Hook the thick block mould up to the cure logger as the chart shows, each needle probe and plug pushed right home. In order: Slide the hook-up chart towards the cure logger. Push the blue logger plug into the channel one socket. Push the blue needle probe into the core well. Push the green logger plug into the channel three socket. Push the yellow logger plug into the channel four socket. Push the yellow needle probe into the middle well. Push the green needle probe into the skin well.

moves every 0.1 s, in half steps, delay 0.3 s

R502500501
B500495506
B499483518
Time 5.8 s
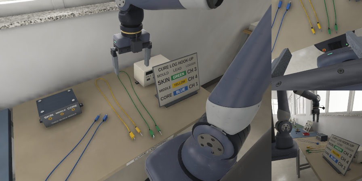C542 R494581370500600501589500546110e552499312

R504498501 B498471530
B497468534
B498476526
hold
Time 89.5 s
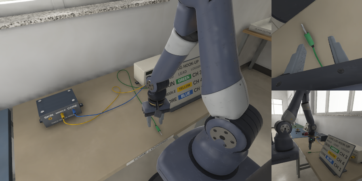C542 R519651360502600491404500473046e534511348

hold
R500524503500500500477
R501548506
R501552506
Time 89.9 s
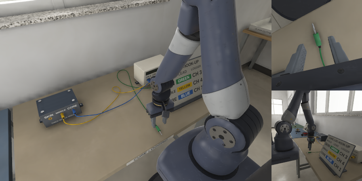C542 R524651360504600492408500460046e536511348

R500540503
R500522500
R501506498
hold
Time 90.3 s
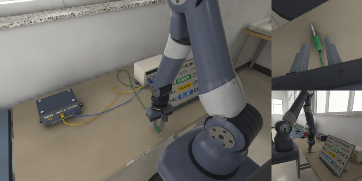C542 R524659360504600492408500460027e530517356

R501500498500500500477
hold
hold
hold
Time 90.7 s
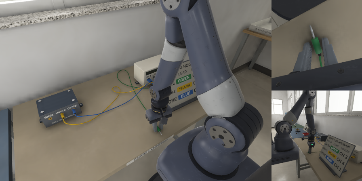C542 R524662360504600492408500460023e528520358

hold
hold
R487478500500514500500
R469454500500530500500
R447442498501546498500
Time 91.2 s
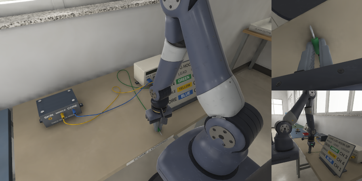C542 R524662360504600492408500460012e528520358

R431444496501558498500
R423456497500564497500
R417470497500566497500
R414482498500568497500
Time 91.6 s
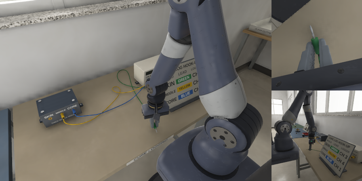C542 R519655360503600492403500475012e530514350

R416490496498566496500
R414494498497568497500
R413498496497568497500
R413498496497566497500
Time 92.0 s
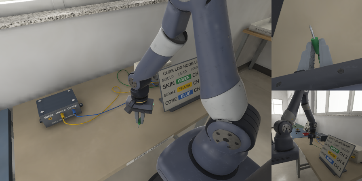C542 R499647359500600492404503529012e528512343

R414498498497566497500
R416498496498568499500
R416496496497568500500
R417494497496564499500
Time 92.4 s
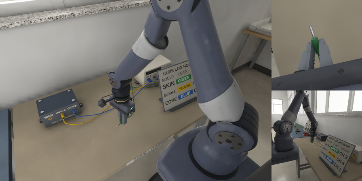C542 R480646359498599490430506571012e519516342

R416494499496564499500
R414494498496566502500
R417492497496566502500
R414492498496568502500
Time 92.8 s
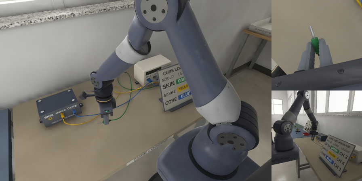C542 R463645358495599489468509594012e512521341

R414492498497568503500
R414494498497566503500
R416496499497566503500
R422500498497562503500
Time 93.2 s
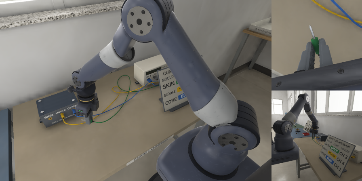C542 R441644358489599490523512596012e504527340

R429502499497556503500
R442504499497546503500
R454504499497536503500
R477502500499522502500
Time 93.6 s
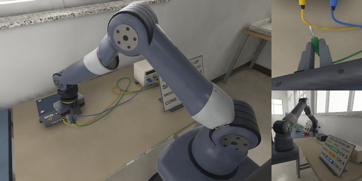C542 R423643357483598495566515574012e496535338

R494498501
hold
R503498500
R498500499
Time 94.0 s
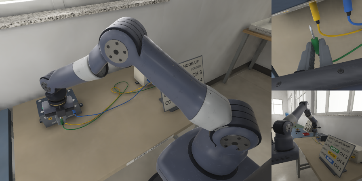C542 R412645357481598498583517553012e492541337

R483502496
R464504497
R451508497
R447512496499502502500
